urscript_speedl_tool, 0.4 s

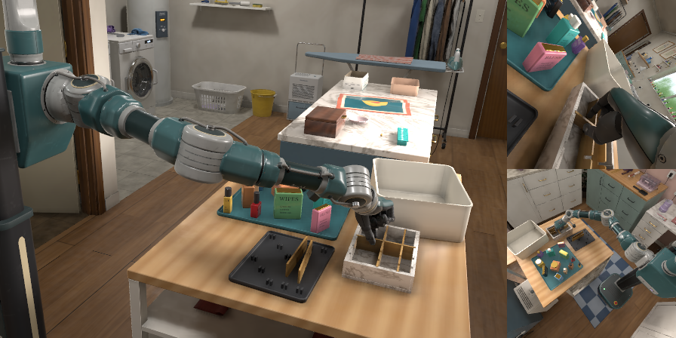R 314 566 1015, 30 95 2, 42 -15 90, 3, tips 15 34 124, 16 61 126, 7 44 70, -10 40 63, -22 40 57. Base. Camera 618, 2 37 93, 100 -4 0

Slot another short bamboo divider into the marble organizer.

speedl(in_tool([0.012, -0.019, -0.065, -0.07, 0.05, -0.28]), a=5)
rq_move(255)
set_thumb([0.003, 0.012, -0.003])
set_index([0.003, -0.017, -0.005])
set_middle([0.000, 0.000, 0.001])
set_ring([0.000, 0.000, -0.001])
set_little([-0.001, 0.001, 0.000])
set_base([0.000, 0.000, 0.000])
